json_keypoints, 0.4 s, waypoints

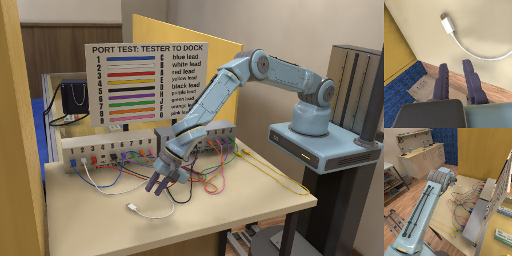R 813 200 87, 57 -1 -82, -82 1 -57, 22. Base. Camera 1057 973 599, -39 -84 -38, -91 41 5
{"arm": {"points": [744.8, 202.1, 185.8, 830.1, 200.4, 98.8, 795.5, 200.6, 75.0]}, "base": [0.0, 0.0, 0.000]}

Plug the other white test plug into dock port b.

{"arm": {"points": [783.5, 205.8, 149.6, 871.1, 204.8, 65.1, 837.2, 204.7, 40.3]}}
